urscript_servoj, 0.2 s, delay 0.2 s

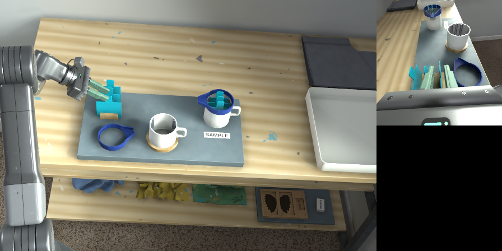R joints -37 58 78 -59 72 -46, 641 169 146, 39 -73 -56, -88 -47 0, 22. Torso joints 477. Base. Camera -317 -524 1512, 57 23 -79, 47 -88 9
servoj([-0.6465, 1.0117, 1.3609, -1.0335, 1.2494, -0.8104])
rq_move(204)
set_torso([0.477])
set_base([0.000, 0.000, 0.0000])

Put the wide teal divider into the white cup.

servoj([-0.6217, 1.0323, 1.3730, -1.0591, 1.2179, -0.7892])
